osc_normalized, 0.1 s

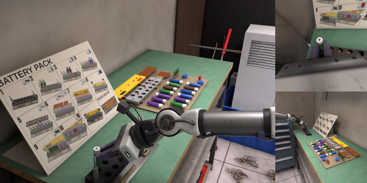R 802 432 79, 80 17 -57, 21 -98 -1, 17. Base. Camera 503 918 557, 33 -83 -45, -93 -37 0

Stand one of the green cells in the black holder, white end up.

[0.003, 0.001, -0.012, 0.000, 0.000, 0.000, 0.83, 0.000, 0.000, 0.000]
